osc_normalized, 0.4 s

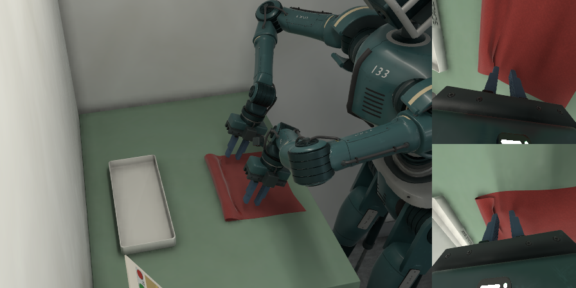R 410 -228 35, 41 0 -91, -91 0 -41, 23. L 409 -10 33, 41 -1 -91, -91 0 -41, 23. Base. Camera 743 1243 1099, -16 -81 -56, -98 21 -3

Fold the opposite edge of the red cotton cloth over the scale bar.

[-0.547, -0.004, 0.048, -0.008, 0.463, -0.002, 0.42, -0.551, 0.002, 0.044, 0.004, 0.462, 0.001, 0.41, 0.000, 0.000, 0.000]
